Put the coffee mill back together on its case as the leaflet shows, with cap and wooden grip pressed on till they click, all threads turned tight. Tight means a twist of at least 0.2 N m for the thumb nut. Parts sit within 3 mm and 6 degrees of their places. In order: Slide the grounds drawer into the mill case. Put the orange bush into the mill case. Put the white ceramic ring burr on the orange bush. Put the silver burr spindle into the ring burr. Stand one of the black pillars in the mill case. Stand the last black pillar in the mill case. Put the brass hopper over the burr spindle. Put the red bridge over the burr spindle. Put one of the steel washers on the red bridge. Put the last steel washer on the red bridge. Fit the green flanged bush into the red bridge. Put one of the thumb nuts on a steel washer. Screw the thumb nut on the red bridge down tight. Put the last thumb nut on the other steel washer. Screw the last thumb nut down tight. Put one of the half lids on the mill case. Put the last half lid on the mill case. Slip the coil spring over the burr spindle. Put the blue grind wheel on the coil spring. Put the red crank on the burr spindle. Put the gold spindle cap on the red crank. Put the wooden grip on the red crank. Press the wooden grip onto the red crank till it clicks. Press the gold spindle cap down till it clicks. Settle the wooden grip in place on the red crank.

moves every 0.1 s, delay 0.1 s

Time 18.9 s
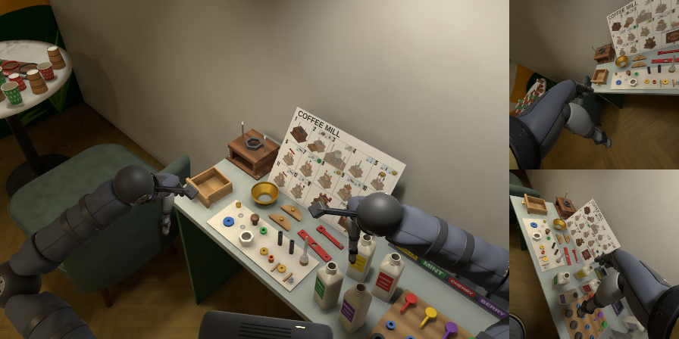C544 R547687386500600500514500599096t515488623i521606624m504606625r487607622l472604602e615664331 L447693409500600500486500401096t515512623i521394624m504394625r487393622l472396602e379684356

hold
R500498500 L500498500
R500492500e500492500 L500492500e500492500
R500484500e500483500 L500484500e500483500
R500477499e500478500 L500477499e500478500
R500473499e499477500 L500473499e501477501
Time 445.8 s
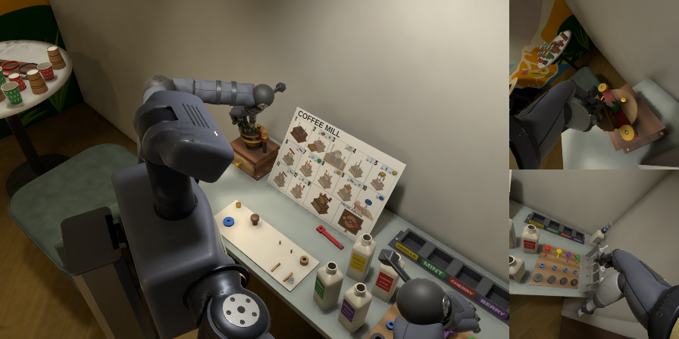C544 R582701342500600500591500541096t515488623i521606624m504606625r487607622l472604602e532674259 L487739545502600502569500427005t515464624i524446626m506443625r489457556l478458551e425679511

L499505500
L500508500
L502508502
L504505504
L504503503e505499501
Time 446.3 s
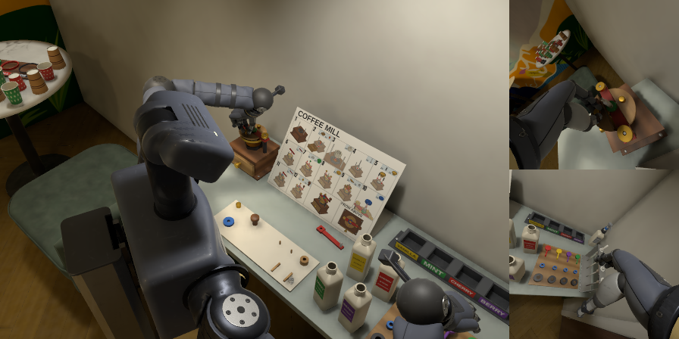C544 R582701342500600500591500541096t515488623i521606624m504606625r487607622l472604602e532674259 L487743546504600504569500427005t515464624i524446626m506443625r489457556l478458551e425679511

L503502502e504498501
L501503501
L499505500
L499505499
L499503499
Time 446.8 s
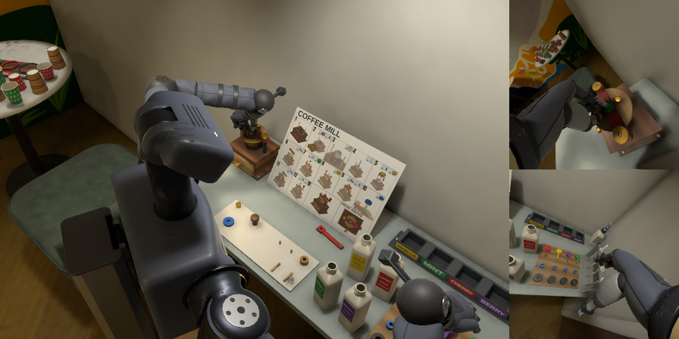C544 R582701342500600500591500541096t515488623i521606624m504606625r487607622l472604602e532674259 L488745547504600504569500427005t515465624i524446626m506443625r489457556l478458551e427679512

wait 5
Lt501495499i500502500m500503499
Lt499500500i500501500m500501500
Lt500502500i500498500m500498500
L500501500t500503500i500497500m500497500
Lt500503500i500496500m500496500
Lt500505500i500491500m500494500r500501502l500501501
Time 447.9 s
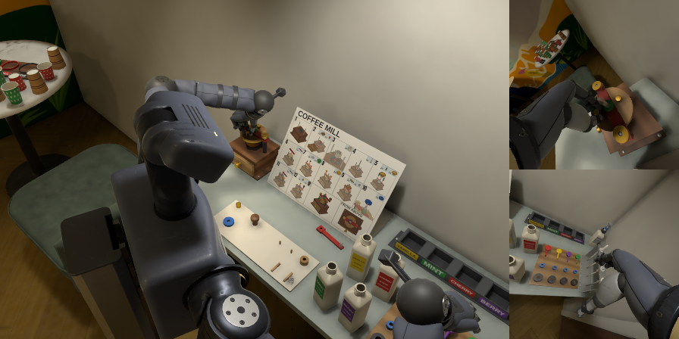C544 R582701342500600500591500541096t515488623i521606624m504606625r487607622l472604602e532674259 L488745547504600504569500427009t515467624i524444626m506442625r489457556l478458551e426679512

Lt500503500r501503503l501503503
Lr500502506l500501504
Lr500501504l501502504
Lr500500503l501501506
Lr500500502
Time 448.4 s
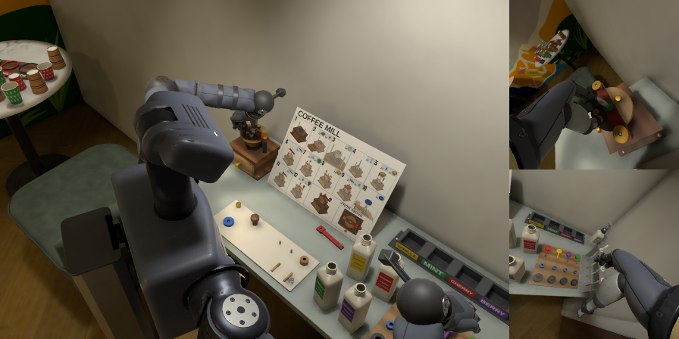C544 R582701342500600500591500541096t515488623i521606624m504606625r487607622l472604602e532674259 L488745547504600504569500427020t515471624i524436626m506436625r490460561l478460555e426679512

Lr500500502
L500498500r500500502
L500494500r500500502
L500489500r500500502
L500483500
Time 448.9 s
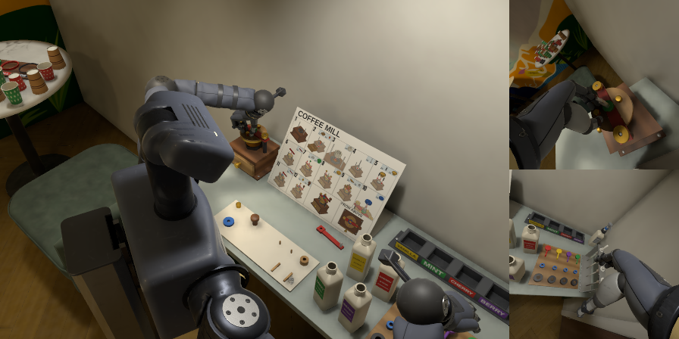C544 R582701342500600500591500541096t515488623i521606624m504606625r487607622l472604602e532674259 L488744547504600504569500427021t515471624i524436626m506436625r490460564l479461559e426679512

L499482500r500500501
L500485500
L500490500
hold
hold
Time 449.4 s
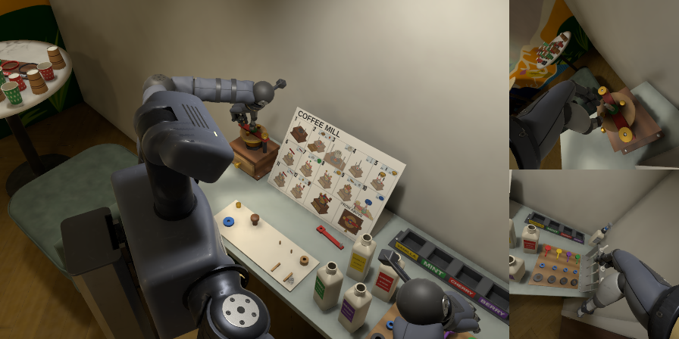C544 R582701342500600500591500541096t515488623i521606624m504606625r487607622l472604602e532674259 L488737547504600504568500427021t515471624i524436626m506436625r490460566l479461559e425678512

hold
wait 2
L500492499t500503500i500497500m500497500
L500485497501502500500
L502483492501508500500
L503486485500515500500
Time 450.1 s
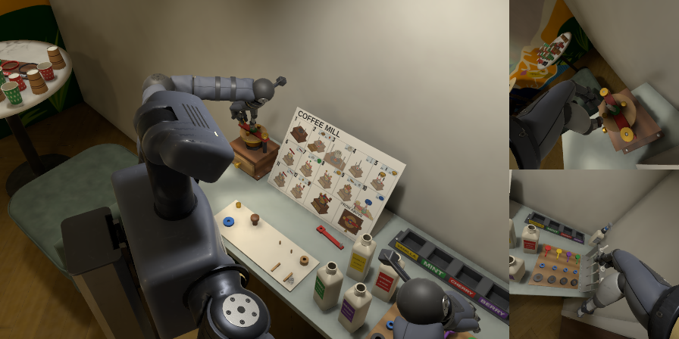C544 R582701342500600500591500541096t515488623i521606624m504606625r487607622l472604602e532674259 L488733546504600504568500426025t514473624i524433626m506433625r490460566l479461559e425677511

L505492477500523500500
L507498470500529500500
L508502466500533499500
L509504464500535499500
L509506463500536499500
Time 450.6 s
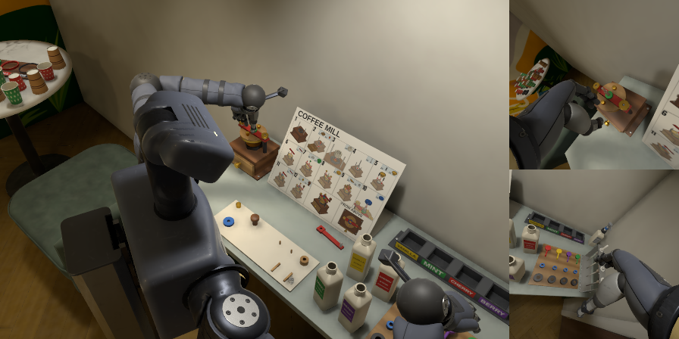C544 R582701342500600500591500541096t515488623i521606624m504606625r487607622l472604602e532674259 L491730533506600503530501404026t514474624i524433626m506433625r490460566l479461559e415675509

L509507463499536499500
L508508464499536499500
L508508464499535499500
L509508464499535499500
L509508464499536499500
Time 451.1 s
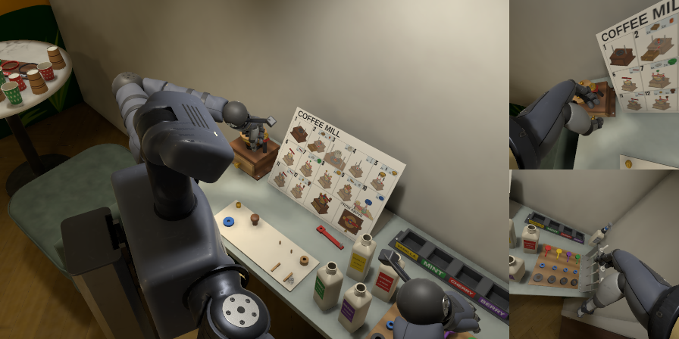C544 R582701342500600500591500541096t515488623i521606624m504606625r487607622l472604602e532674259 L496734514507600498464501407026t514474624i524433626m506433625r490460566l479461559e405672505

L509509464499536499500
L509509464499536499500
L509509464499536499500e499503500
L509509465499535500500
L510509465499535500500
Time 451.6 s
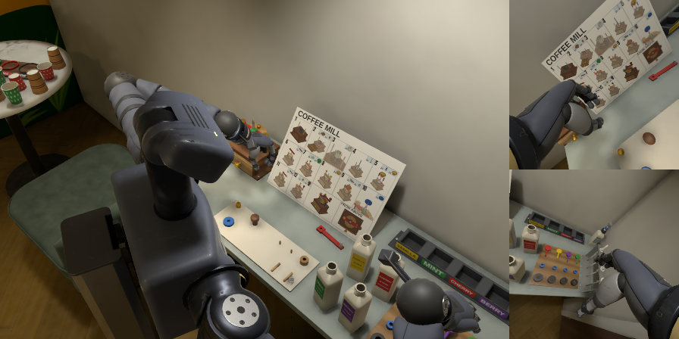C544 R582701342500600500591500541096t515488623i521606624m504606625r487607622l472604602e532674259 L501738494504600493414500449026t514474624i524433626m506433625r490460566l479461559e401670503

L510510464499536500500
L510510464499536499500
L510510464499536500500
L510510464499536500500
L510510464499536500500
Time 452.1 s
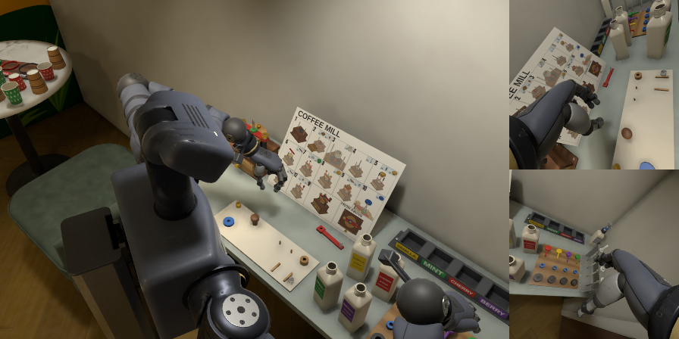C544 R582701342500600500591500541096t515488623i521606624m504606625r487607622l472604602e532674259 L507744474498600490401500513026t514474624i524433626m506433625r490460566l479461559e410674507

L509511464499536500500
L509511464500536500500
L509510463500536500500e549517505
L509510463499537501500e553515503
L510511464499536501500
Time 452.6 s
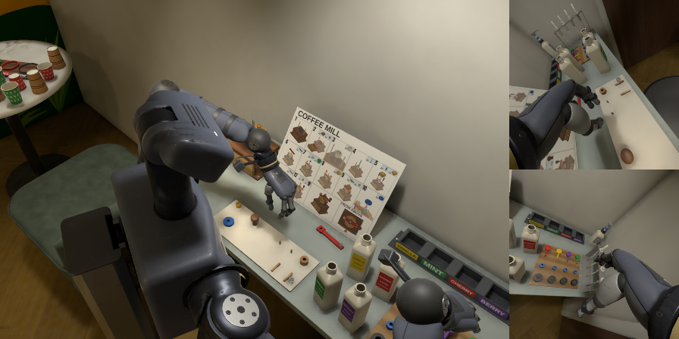C544 R582701342500600500591500541096t515488623i521606624m504606625r487607622l472604602e532674259 L512749455492599492430500572026t514474624i524433626m506433625r490460566l479461559e432684512

L510512463500536500500
L509512463500536500500
L509513463500536500500
L509514463500535501500
L509514464500535501500e559514472
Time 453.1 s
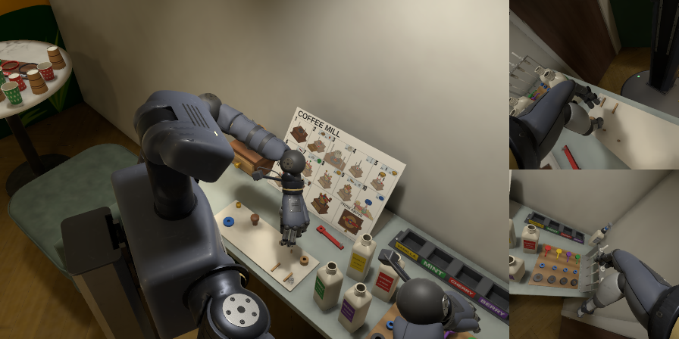C544 R582701342500600500591500541096t515488623i521606624m504606625r487607622l472604602e532674259 L517756435487599499490500600026t514474624i524433626m506433625r490460566l479461559e463694507

L508514467500533500500e553511469
L507515470500528500500e545511468
L505517477500522500500
L504518484500515500500
L502516492500508500500
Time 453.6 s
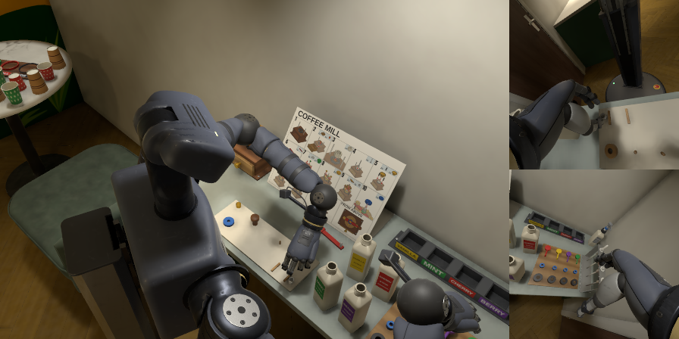C544 R582701342500600500591500541096t515488623i521606624m504606625r487607622l472604602e532674259 L521764419487599506544500590026t514474624i524433626m506433625r490460566l479461559e489701492

L500513498
L499507500
hold
L500500500
hold
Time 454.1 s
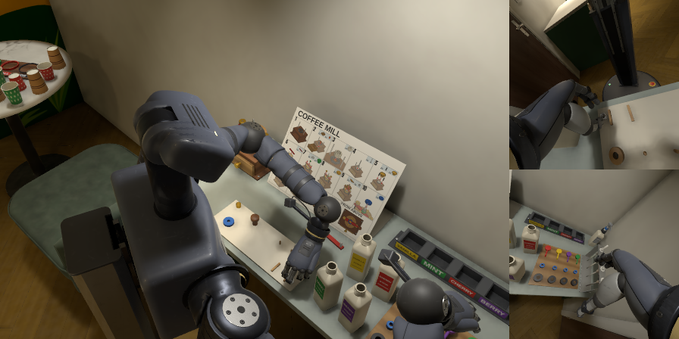C544 R582701342500600500591500541096t515488623i521606624m504606625r487607622l472604602e532674259 L521769417488599507551500586026t514474624i524433626m506433625r490460566l479461559e491704488

hold
L500500501
hold
L501500501
hold
hold
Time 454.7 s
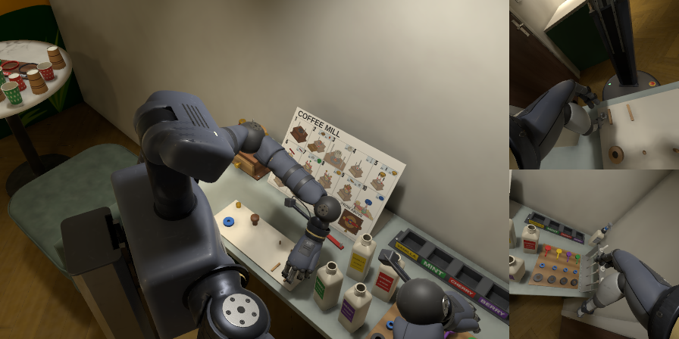C544 R582701342500600500591500541096t515488623i521606624m504606625r487607622l472604602e532674258 L522770417488599507551500586026t514474624i524433626m506433625r490460566l479461559e491704488

hold
L500503500
L500507500
L500514500
L500518500
L500519500
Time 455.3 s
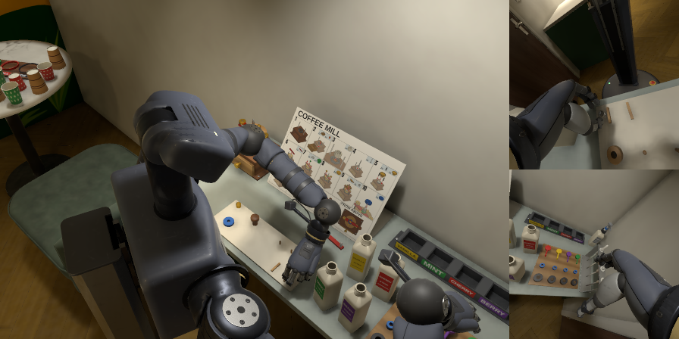C544 R582701342500600500591500541096t515488623i521606624m504606625r487607622l472604602e532674258 L522774417488599507550500586026t514474624i524433626m506433625r490460566l479461559e491706487

L500516500
L500510500
L500505500
L500502500
hold
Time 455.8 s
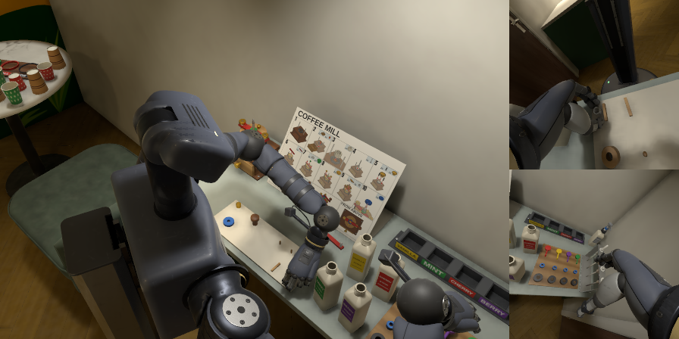C544 R582701342500600500591500541096t515488623i521606624m504606625r487607622l472604602e532674258 L522780417488599507551500586026t514474624i524433626m506433625r490460566l479461559e491709486

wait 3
Lt501494500i500507500m500505500
hold
Li500507499m500505500
Lt500496500i500507499m500505500
Lt500496500i500506500m500505500
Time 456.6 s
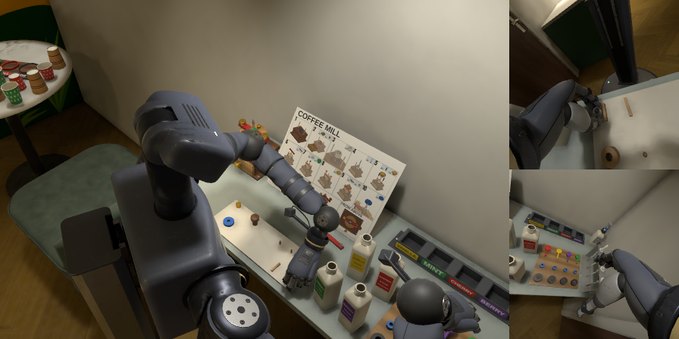C544 R582701342500600500591500541096t515488623i521606624m504606625r487607622l472604602e532674258 L522780417488599507551500586015t515469624i524439626m506437625r490460566l479461559e491709486

Lt500496500i500505500m500505500
Lt500501500i499499500m500506500
Lt500495499i499503499m500502499
Lt501490497i499505498m500503498r500499498l500499498
Lt501489497i499506498r500500497l501500497
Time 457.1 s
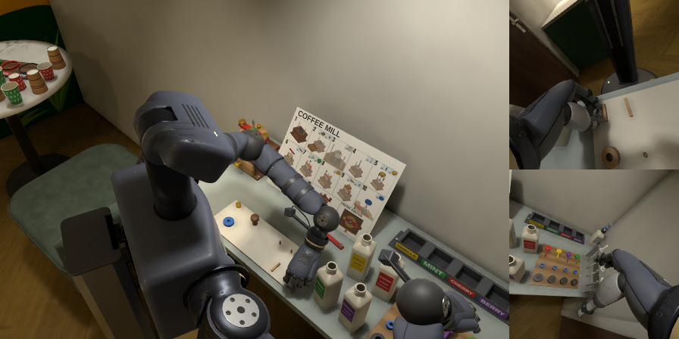C544 R582701342500600500591500541096t515488623i521606624m504606625r487607622l472604602e532674258 L522780417488599507551500586011t515468625i524442626m506443626r490460566l479461559e491709486

Lt501492497i499505498l501500497
Lr500500497l501500498
Lt501493498r500500497l500500498
Ll500500498
Li499504499r500500497l500500498
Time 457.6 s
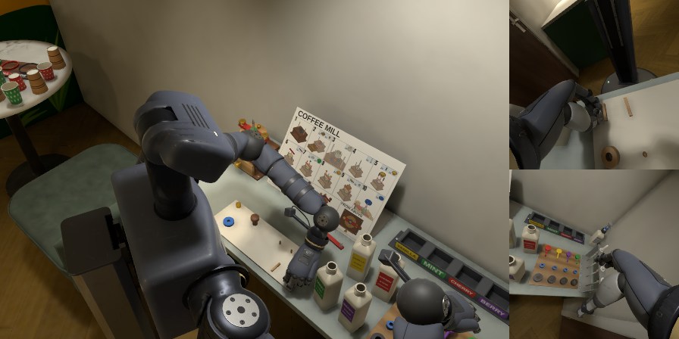C544 R582701342500600500591500541096t515488623i521606624m504606625r487607622l472604602e532674258 L522780417488599507551500586009t515467624i524443626m506442625r490460561l479461556e491709486

hold
hold
L500500499r500499499l500499499
hold
hold
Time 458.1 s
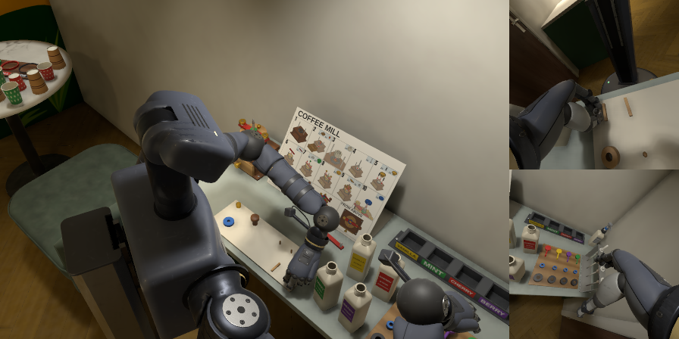C544 R582701342500600500591500541096t515488623i521606624m504606625r487607622l472604602e532674258 L522780417488599507551500586009t515467624i524443626m506442625r490460559l479460553e491709485

Lr499499499l500499499
hold
L499499500
L499497500
L500494501
L500489504500499500500e500491506
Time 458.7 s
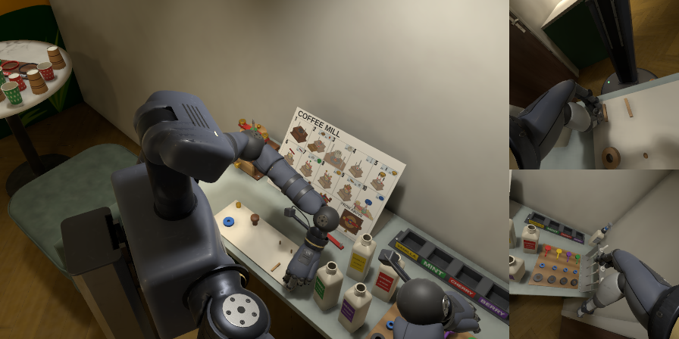C544 R582701342500600500591500541096t515488623i521606624m504606625r487607622l472604602e532674258 L522779417488599507551500586009t515467624i524443626m506442625r490459558l478459552e491709486

L498484509500497500500
L496479520500492500500
L494476532500487500500
L491475542500484500500
L490475547500482500500
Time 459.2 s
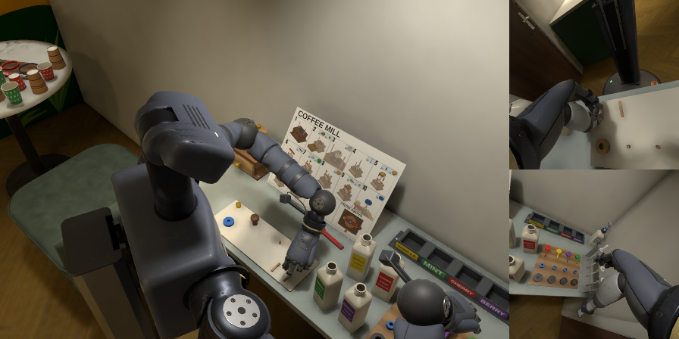C544 R582701342500600500591500541096t515488623i521606624m504606625r487607622l472604602e532674259 L520770425487599506541500591009t515467624i524443626m506442625r490459558l478459552e484703494

L490475550500481500500e453477530
L490477551500480500500t501492498i499505498r500499499e451476526
L490478551500480500500t501493498
L489479551500480501500r500499500
L489479551500480501500
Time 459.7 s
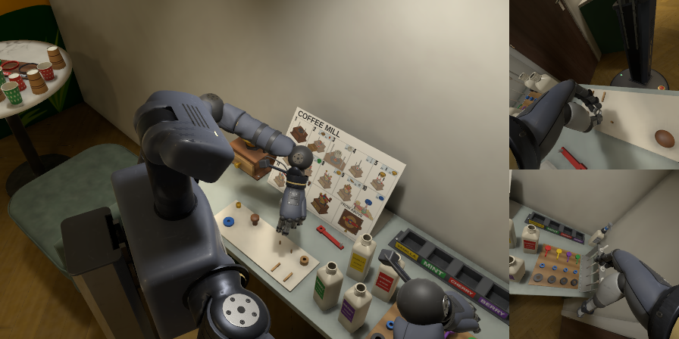C544 R582701342500600500591500541096t515488623i521606624m504606625r487607622l472604602e532674258 L515757451487599501506500600009t515467624i524443626m506442625r490458557l478459552e458692509

L489480552500480500500
L490480552500480500500
L490481552500480501500
L490481552500480501500
L490481552501480500500
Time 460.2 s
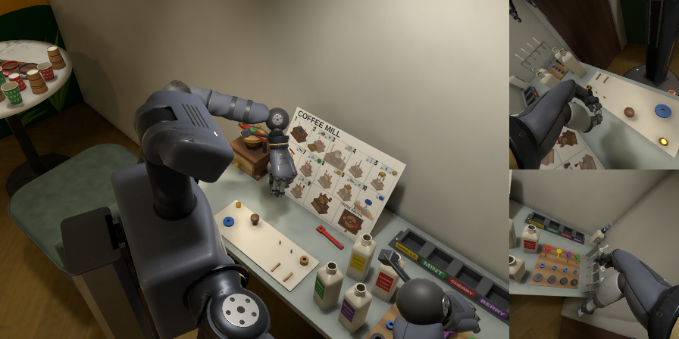C544 R582701342500600500591500541096t515488623i521606624m504606625r487607622l472604602e532674258 L509746479487599495469500595009t515467624i524443625m506442625r490458557l478459552e435683512

L490481552501480500500
L489482552500480500500
L489482553500479500500
L489482553500479500500
L489483553500480500500
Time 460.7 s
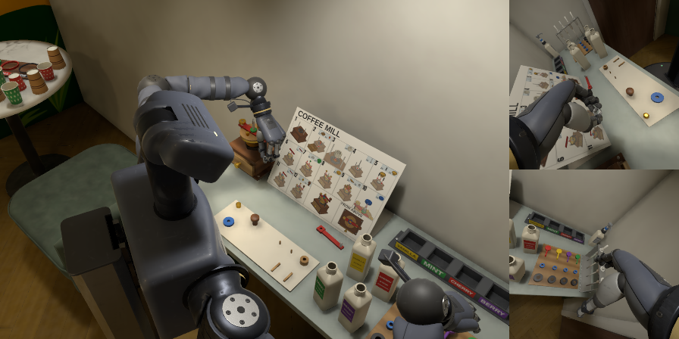C544 R582701342500600500591500541096t515488623i521606624m504606625r487607622l472604602e532674258 L503736507490599491435500576009t515467624i524443625m506442625r490458557l478459552e420677511

L489484553501480500500
L490484553501479501500
L490485552500479501500
L490489548500481500500
L491493543501484500500t501491498m500503498r500500499
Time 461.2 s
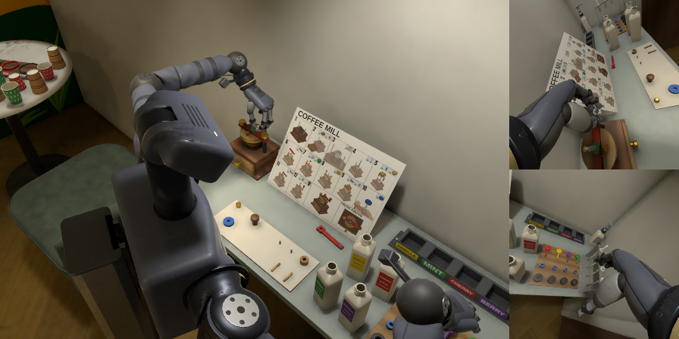C544 R582701342500600500591500541096t515488623i521606624m504606625r487607622l472604602e532674258 L497727535494599487411500546009t515467624i524443625m506442625r490458557l478459552e417675510

L493498534501487500500t501490497i499505498m499504498l500500499
L495504525501490500500t501491498
L497509514500494500500t501493498i499505499m500503499r500499499
L499511505m500502499e502499501
L500507501501500500500r500500501l501500501e500497501
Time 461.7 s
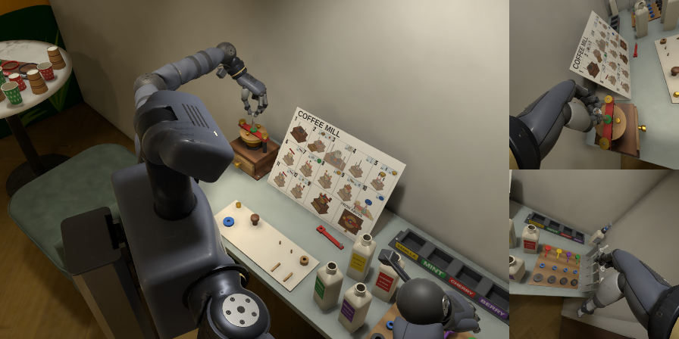C544 R582701342500600500591500541096t515488623i521606624m504606625r487607622l472604602e532674258 L493727551497599486403501526009t515466624i525443626m506443625r490458556l478459551e419676510

hold
L500500499
hold
hold
hold
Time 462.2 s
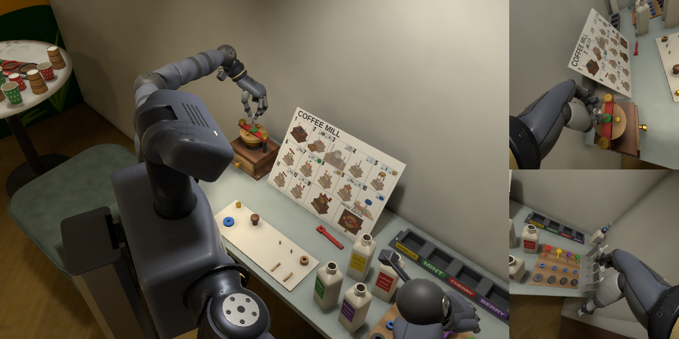C544 R582701342500600500591500541096t515488623i521606624m504606625r487607622l472604602e531674258 L494729552497599487403500526009t515466624i525443626m506442625r490458558l479459552e419676510

hold
L500501500
L500503500
L500507500499501500500
L500513500
L500517500
L500519500
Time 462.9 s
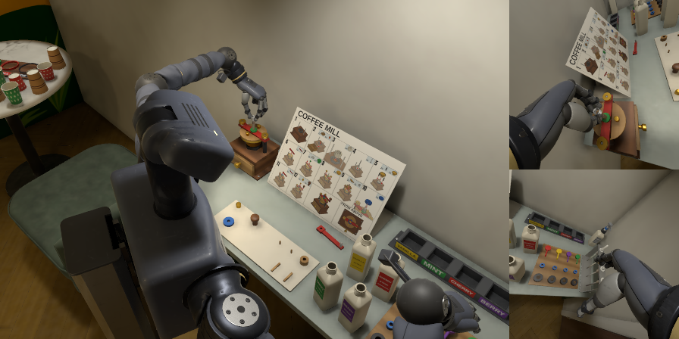C544 R582701342500600500591500541096t515488623i521606624m504606625r487607622l472604602e531674258 L494732552497599486404501526009t515466624i525443626m506442625r490458558l479459552e420676511

L500519499
L500516499
L499512500
L500507500
L500503500
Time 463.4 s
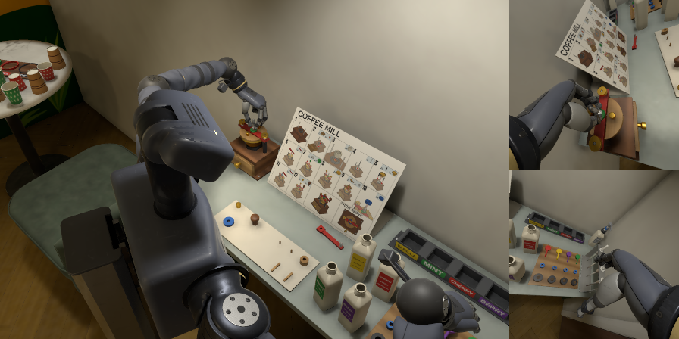C544 R582701342500600500591500541096t515488623i521606624m504606625r487607622l472604602e531674258 L493741552497599486404501526009t515466624i525443626m506442625r490458558l479459552e422678511

L500501500
hold
hold
Li498506498m500501500
Lt501495499i498504498
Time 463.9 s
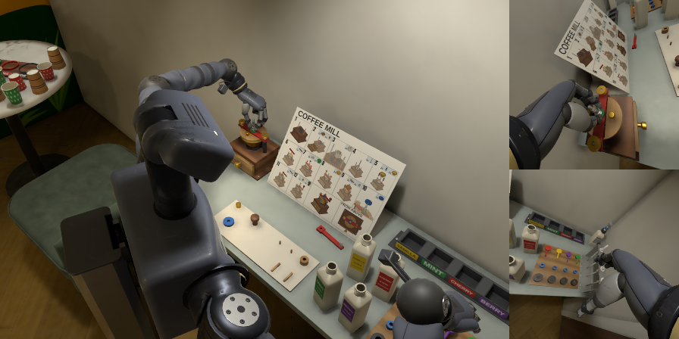C544 R582701342500600500591500541096t515488623i521606624m504606625r487607622l472604602e531674258 L494742552497599486404501526009t515466624i525443626m506443625r490458558l479459552e422678511

Lt500498500i500501500
Lt500501500i501499500m500499500
Lt500502500i501498500m500498500
Lt500503500i500497500m500496500
Lt500504500i500495500m500495500
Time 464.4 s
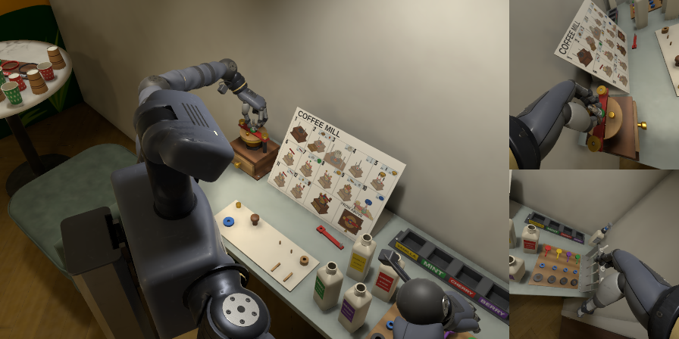C544 R582701342500600500591500541096t515488623i521606624m504606625r487607622l472604602e531674258 L494742552497599486404501526012t515468625i525442626m506441625r490458558l479459552e422678511

Li499493500m500495500r500502503l500501503
Lr500502504
Lr500501503
Lr500500502l500500502
Lr500500502
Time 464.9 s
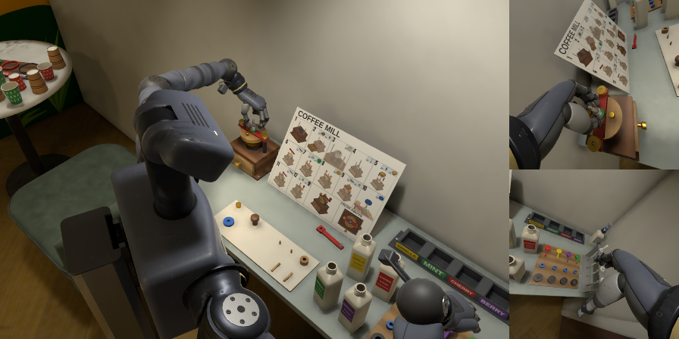C544 R582701342500600500591500541096t515488623i521606624m504606625r487607622l472604602e531674258 L494742552497599486404501526022t515472625i524434626m506435625r490459561l478460555e422678511

Li500501499l500500502
L500499500r500500502
L500496500r500500502l500500502
L500492500r500500502
L500486500r500500502
L500481500
L500482500l501501501
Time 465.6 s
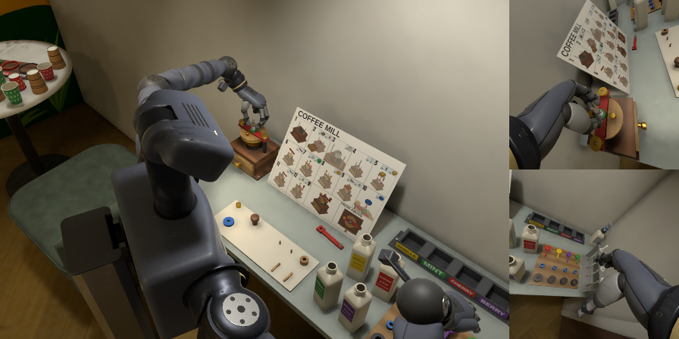C544 R582701342500600500591500541096t515488623i521606624m504606625r487607622l472604602e531674258 L494739552497599486404501526022t515472625i524435625m506435625r490459565l478460558e421678511

L500487499
L500493500
hold
L500500500
hold
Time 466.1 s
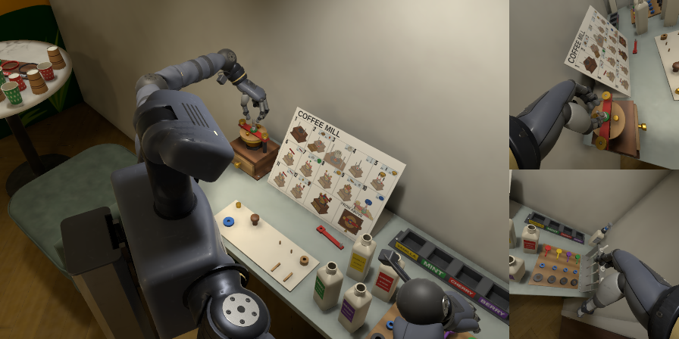C544 R582701342500600500591500541096t515488623i521606624m504606625r487607622l472604602e531674258 L493733552497599486404501526022t515472625i524435625m506435625r490459566l479461559e420677510

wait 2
L499495496500501499500t500508500i500491500m500491500
L497491491501503499500t500513500i500487500m500486500
L494493481501507500500
L492499470501511500500
L490507460502515499500
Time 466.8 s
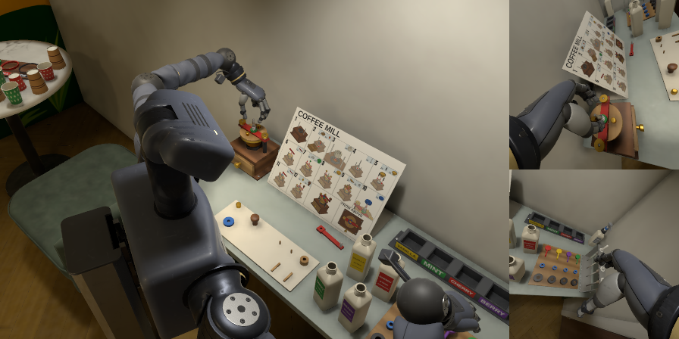C544 R582701342500600500591500541096t515488623i521606624m504606625r487607622l472604602e532674258 L492731548497599487405501531044t515483625i524424625m506423625r490459566l479461559e417675510

L488512455502518499500
L486515453502519499500
L486517452502518499500e482495493
L487518452501518499500e484497494
L487519453501518498500e488498495
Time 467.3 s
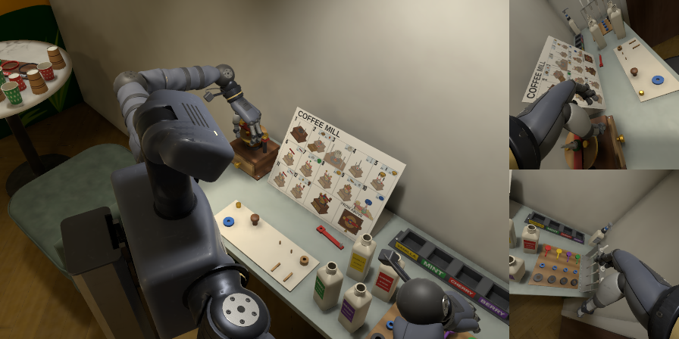C544 R582701342500600500591500541096t515488623i521606624m504606625r487607622l472604602e532674258 L486737524495600493419500559048t515485625i524422625m506421625r490459566l479461559e406671505

L487519454501518498500e490497495
L487520454501518498500
L487521454501518498500
L487522454501517498500
L487523455501517498500
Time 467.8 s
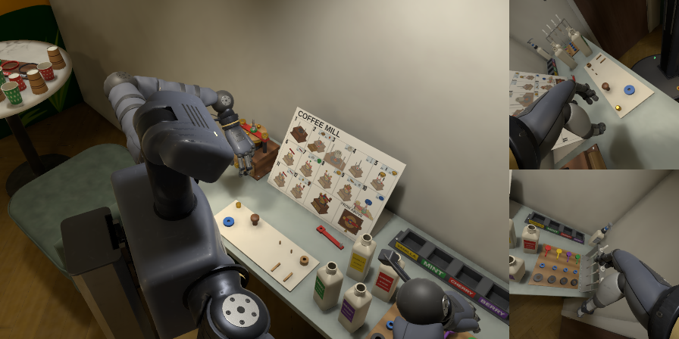C544 R582701342500600500591500541096t515488623i521606624m504606625r487607622l472604602e532674259 L479748499497600498444500583048t515485625i524422625m506421625r490459566l479461559e401670503

L487524457501517498500
L489525461500515498500
L490525466500513499500
L493524476500509499500
L496523486500506499500
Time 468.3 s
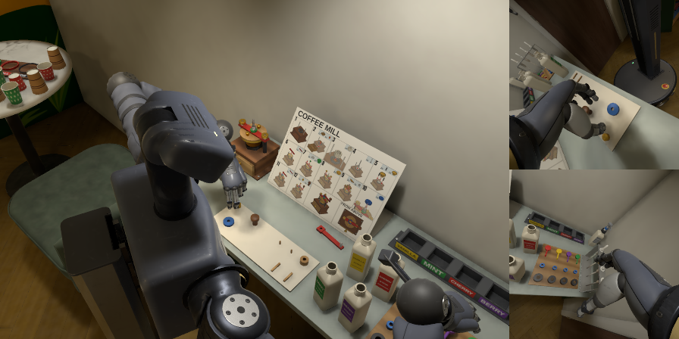C544 R582701342500600500591500541096t515488623i521606624m504606625r487607622l472604602e532674259 L473761478499600500470500595048t515485625i524422625m506421625r490459566l479461559e403671504

L498519493
L499514498
L500507500
hold
hold
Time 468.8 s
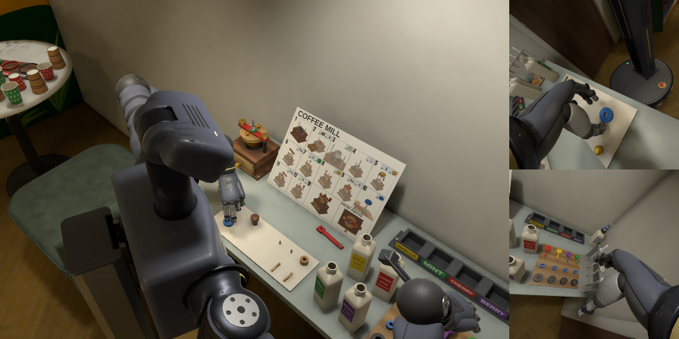C544 R582701342500600500591500541096t515488623i521606624m504606625r487607622l472604602e532674259 L472770474500600500475500597048t515485625i524422625m506421625r490459566l479461559e408674506

hold
hold
L500503500
L500508500
L500514500
L500518500
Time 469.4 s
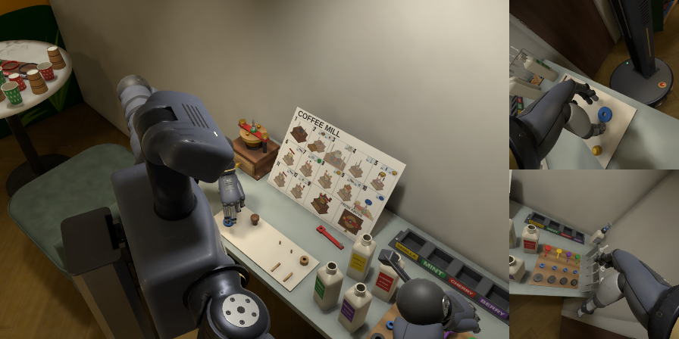C544 R582701342500600500591500541096t515488623i521606624m504606625r487607622l472604602e532674259 L472772474500600500475500597048t515485625i524422625m506421625r490459566l479461559e408675507

L500519500
L500516499
L500510500
L500505500
hold
